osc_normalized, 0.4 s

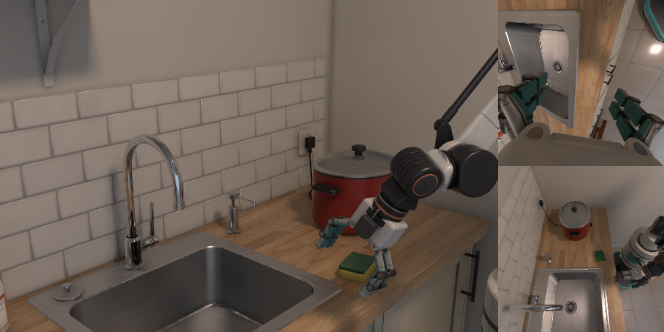R 470 26 129, 44 -23 -87, -52 72 -45, 120. Camera 683 1036 652, -2 -96 -29, -100 3 -1

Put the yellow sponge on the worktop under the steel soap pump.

[-0.190, -0.525, -0.161, 0.324, -0.034, -0.660, -1.00]
